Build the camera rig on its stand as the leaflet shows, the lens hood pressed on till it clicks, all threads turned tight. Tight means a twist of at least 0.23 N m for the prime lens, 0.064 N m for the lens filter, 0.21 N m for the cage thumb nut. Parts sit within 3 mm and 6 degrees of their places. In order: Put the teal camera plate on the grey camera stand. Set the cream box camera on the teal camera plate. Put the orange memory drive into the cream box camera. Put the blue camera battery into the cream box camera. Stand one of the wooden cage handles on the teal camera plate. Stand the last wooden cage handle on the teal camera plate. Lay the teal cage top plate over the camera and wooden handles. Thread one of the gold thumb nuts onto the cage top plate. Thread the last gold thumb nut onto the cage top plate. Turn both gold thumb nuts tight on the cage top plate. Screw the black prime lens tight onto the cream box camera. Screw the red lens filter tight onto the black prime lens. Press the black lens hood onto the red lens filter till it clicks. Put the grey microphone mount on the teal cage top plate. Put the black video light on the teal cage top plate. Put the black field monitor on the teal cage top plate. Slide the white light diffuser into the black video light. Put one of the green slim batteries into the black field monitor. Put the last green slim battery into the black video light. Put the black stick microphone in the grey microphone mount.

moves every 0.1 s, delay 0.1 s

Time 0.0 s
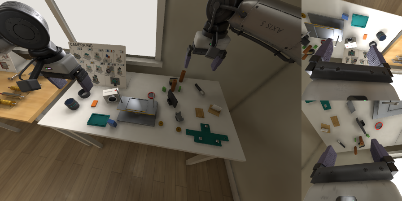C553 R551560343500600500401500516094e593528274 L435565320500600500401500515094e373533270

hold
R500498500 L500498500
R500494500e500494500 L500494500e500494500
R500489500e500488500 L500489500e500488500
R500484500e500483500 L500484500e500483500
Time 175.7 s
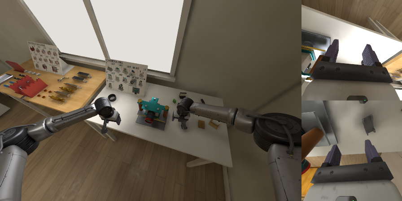C553 R553662336500600502598500480066e600576281 L441655328500600500401500516066e376598279

hold
hold
hold
hold
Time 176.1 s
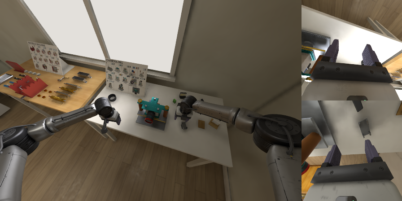C553 R556663337500600500598500480066e600578281 L441655328500600500401500516066e376598279

B504499501
B513498504
R501499502 B525496508
B538494512
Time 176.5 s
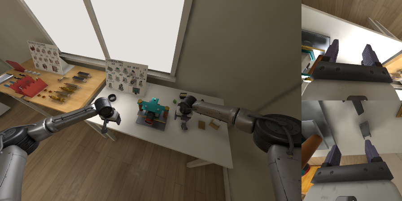C553 R556663337500600499598500480066e600577280 L441655327500600500401500516066e376598279

B548493516
B555491518
B560489519
B561488520
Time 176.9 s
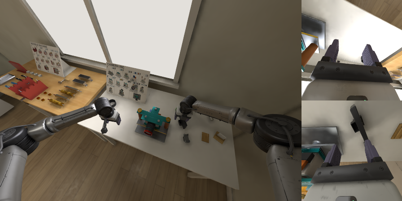C553 R556663338500600500598500480066e600577277 L441655328500600500401500516066e376598277

B559487520
B554488518
B546489515
B536490512
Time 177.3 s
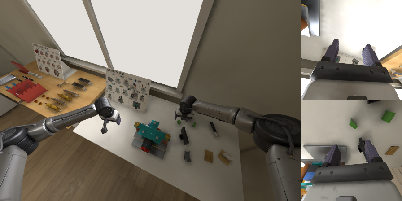C553 R556662338500600500598500480066e600577278 L442655328501600500401501516066e376598277

B524494508
B511497504
hold
hold
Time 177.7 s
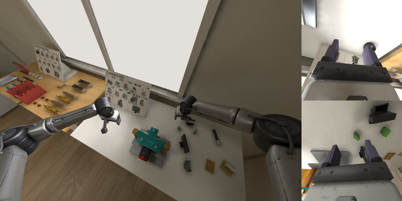C553 R556662338500600500598500480066e600578280 L441654328500600500401500516066e376598279

hold
hold
hold
hold
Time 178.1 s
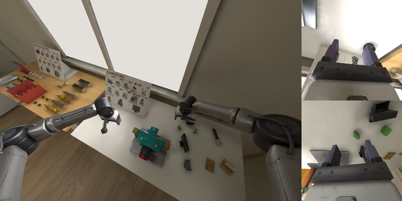C553 R556662338500600500598500480066e600577281 L441655328500600500401500516066e376598279

hold
L493505509500501500528
L485511519500502500500
L477516527500505500500
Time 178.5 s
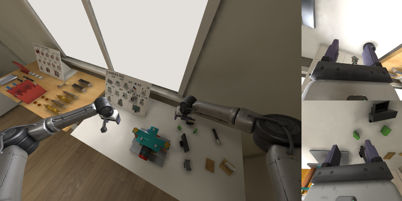C553 R556662338500600500598500480066e600577281 L439656330500600500402500517066e376598279

L471519533500508500500
L469521537500509500500
L469522538501509500500
L469523537501509500500
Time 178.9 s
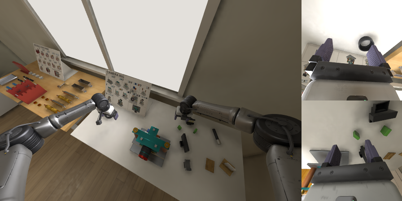C553 R556663338500600500598500480066e600577281 L427665345501600499404501529094e379600281

L470525535501509501500
L475525530501508501500
L482524524501505500500
L489521514501502500500
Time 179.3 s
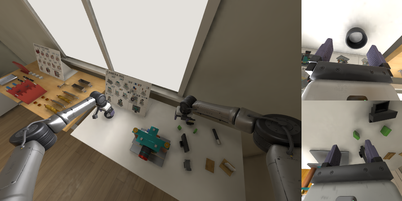C553 R556662338500600500598500480066e600577281 L415676359501600499408501540094e387604285

L495517506501501501500
L499510502
hold
L500500500500500500500
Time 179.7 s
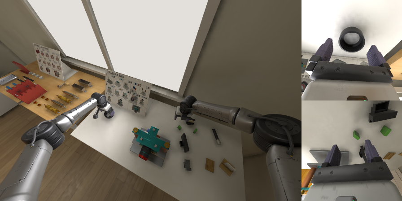C553 R556662338500600500598500480066e600577281 L413682361500600500409500542094e392607288

hold
L500502500
L500509500
L500517500
L501520500
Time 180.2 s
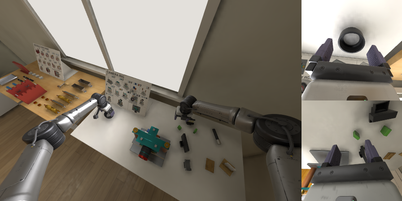C553 R556662338500600500598500480066e600577281 L413683361500600500409500542094e393608288

L500518500
L500511500
hold
hold
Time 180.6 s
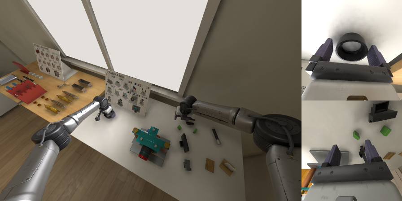C553 R556662338500600500598500480066e600577281 L413691361500600500409500542094e397612288

L500499500500500500460
L500500500500500500460
L500500500500500500460
hold
hold
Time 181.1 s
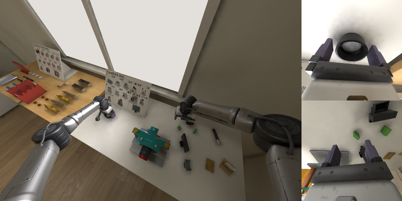C553 R556662338500600500598500480066e600577281 L413691361500600500409500542091e397612288

L500500500500500500460
L500500500500500500460
L500500500500500500490
L500500500500500500490
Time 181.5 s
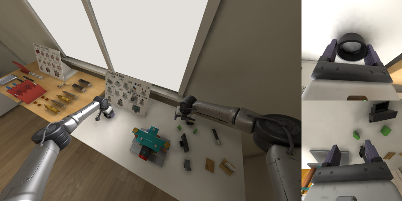C553 R556662338500600500598500480066e600577281 L413691361500600500409500542072e397612288

L500500500500500500490
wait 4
L501489499e492491500
L503478496501501500500
L508474486503504499500
L516477474506509497500
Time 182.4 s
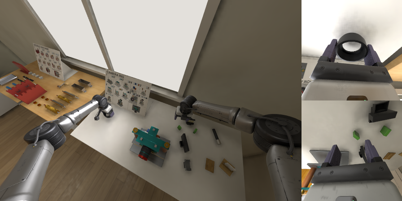C553 R556662338500600500598500480066e600577281 L414684360500600502410499543072e393609288

L523482464511517496500
L528486459517524495500
L531490456521528496500
L533492454523529497500
